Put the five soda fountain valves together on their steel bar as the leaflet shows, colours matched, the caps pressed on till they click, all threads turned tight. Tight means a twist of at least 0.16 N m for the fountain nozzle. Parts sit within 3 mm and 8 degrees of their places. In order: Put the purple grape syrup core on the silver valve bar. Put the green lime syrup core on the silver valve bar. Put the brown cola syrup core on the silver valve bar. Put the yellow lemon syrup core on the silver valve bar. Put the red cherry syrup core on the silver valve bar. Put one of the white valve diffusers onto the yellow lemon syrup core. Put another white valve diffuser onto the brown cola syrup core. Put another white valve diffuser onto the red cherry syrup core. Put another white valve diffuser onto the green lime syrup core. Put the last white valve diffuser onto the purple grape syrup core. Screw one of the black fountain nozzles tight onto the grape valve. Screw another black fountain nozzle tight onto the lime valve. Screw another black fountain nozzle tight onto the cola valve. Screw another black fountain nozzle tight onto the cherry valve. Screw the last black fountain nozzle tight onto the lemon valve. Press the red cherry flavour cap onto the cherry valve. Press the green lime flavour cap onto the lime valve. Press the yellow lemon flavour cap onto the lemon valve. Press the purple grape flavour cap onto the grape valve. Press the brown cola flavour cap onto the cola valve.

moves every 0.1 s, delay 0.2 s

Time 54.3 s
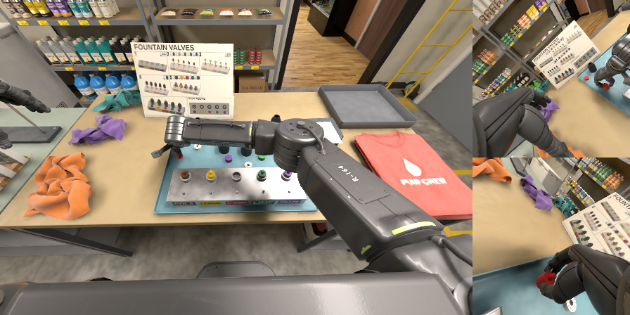C553 R447620348500600500442500582017t513525603i520555605m505556605r492534552l482533548e534567310 L399555312501600500502500400081t513510603i518411604m503411605r489410602l476412586e377526219 E499553

R547467476r500500498l500500498
R556481472e558484506
R561492469e559483502
R563498468t501513496r500501498l500501498e561486497
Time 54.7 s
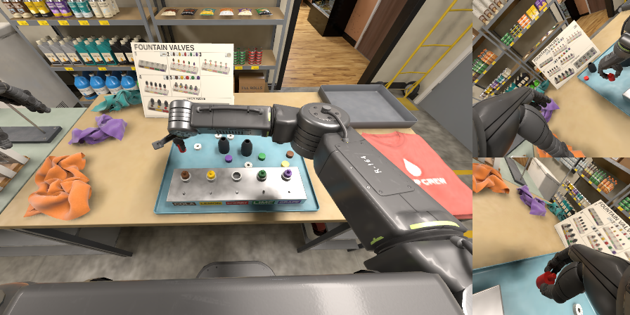C553 R456606343500600500442500582017t513525604i520554605m505555604r492534550l482533545e546560314 L399555312501600500502500400081t513510603i518411604m503411605r489410602l476412586e377526219 E499553

R563500467e559483493
R563500467e558483488 Le500499501
R559501469e555487485
R553501472r499501500l500501500e548492483
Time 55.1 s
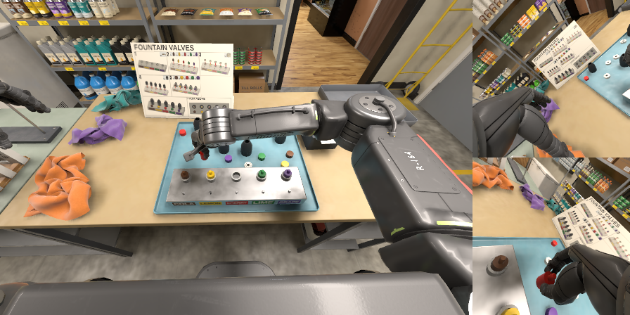C553 R477604332499600501442499582017t513525604i520554605m505555604r492534548l482534543e568555313 L399554312501600500502500400081t513510603i518411604m503411605r489410602l476412586e377526219 E499553

R542503478
R531504484
R519504490
R511503494
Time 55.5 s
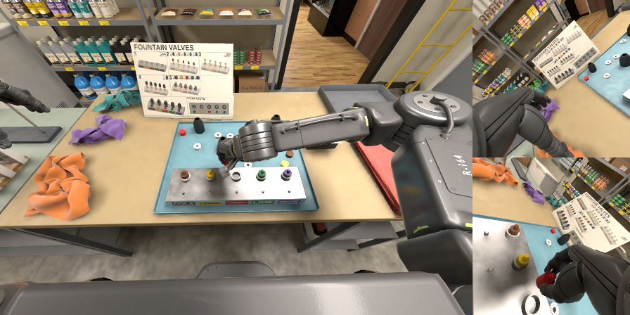C553 R497604322499600501442499582017t513525604i520554605m505555604r491535547l482535543e588551307 L398554313501600500502500400081t513510603i518411604m503411605r489410602l476412586e377526219 E499553

hold
hold
hold
R501504498
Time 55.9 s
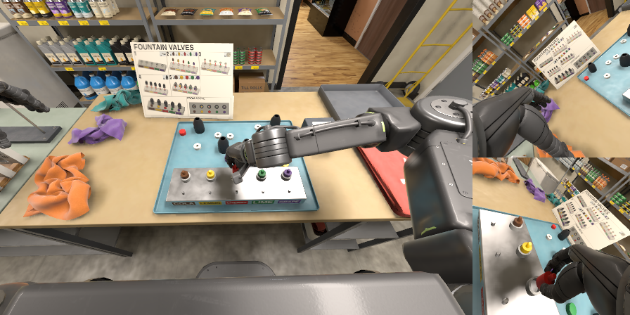C553 R501605320500600500442500582017t513525604i520554605m505555604r491535547l482535543e590552305 L398554313501600500502500400081t513510603i518411604m503411605r489410602l476412586e377526219 E499553

R500508497
R500511497
R501511498
R501512499
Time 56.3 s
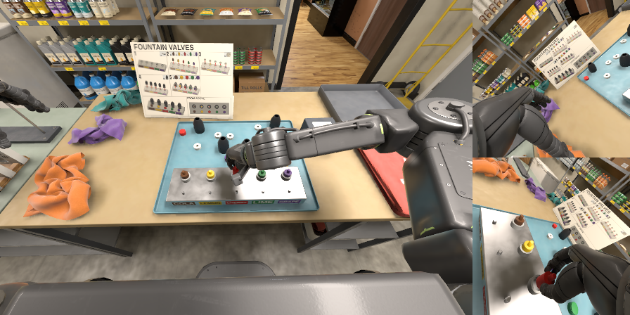C553 R501607320500600500442500582017t513525604i520554605m505555604r491535547l482535543e590553305 L398554313500600500502500400081t513510603i518411604m503411605r489410602l476412586e377526219 E499553

R501512499
R501511499
R501507499
hold
